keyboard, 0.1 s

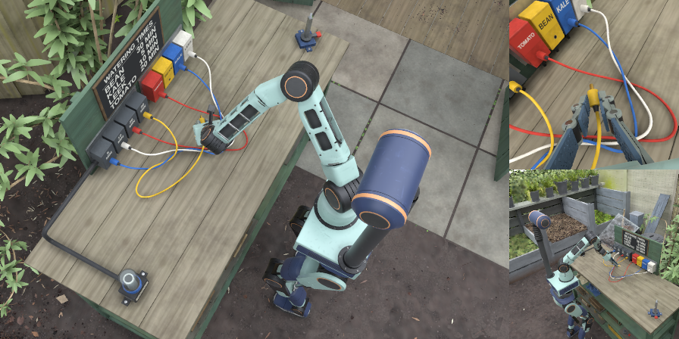R -88 1664 957, -17 75 64, 96 -1 26, 18. Base. Camera 1777, 5 90 42, 100 -6 0

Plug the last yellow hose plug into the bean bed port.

> a5 r1 w16 q6 x18
